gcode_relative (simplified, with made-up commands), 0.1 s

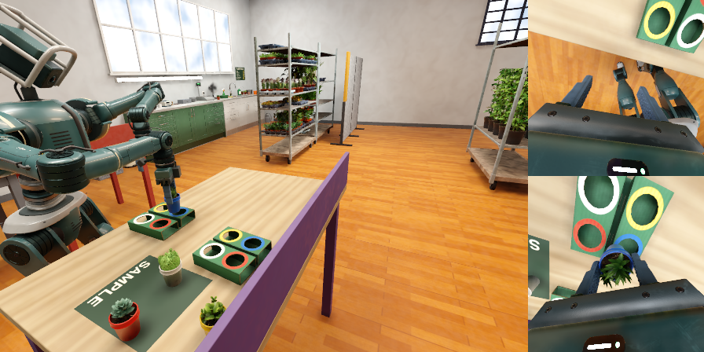R 454 -77 116, -1 2 -100, -6 100 2, 54. L 316 120 178, 0 0 -100, -48 -87 0, 80. Base. Camera 765 -913 501, 3 93 -36, 100 -5 -4

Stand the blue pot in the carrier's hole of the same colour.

T1 G91 G1 X1.1 Y5.9 Z-1.9 A-0.1 B0.0 C0.5 S51.4
